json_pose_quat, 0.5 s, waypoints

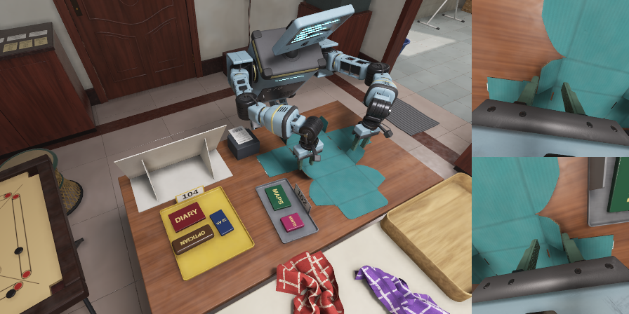R 676 -148 70, 0 9 -100, 8 -99 -9, 46. L 653 131 69, 1 -8 -100, 9 -99 8, 46. Base. Camera 1304 -646 916, -66 20 -73, 30 95 -2
{"right": {"position": [0.676, -0.148, 0.070], "rotation": [0.043, -0.998, -0.040, 0.000], "gripper": 0.046}, "left": {"position": [0.653, 0.131, 0.069], "rotation": [0.039, 0.998, 0.044, 0.002], "gripper": 0.046}, "base": [0.000, 0.000, 0.000]}

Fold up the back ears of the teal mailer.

{"right": {"position": [0.672, -0.097, 0.083], "rotation": [0.115, -0.992, -0.041, 0.005], "gripper": 0.044}, "left": {"position": [0.658, 0.080, 0.082], "rotation": [0.111, 0.993, 0.042, 0.004], "gripper": 0.044}}
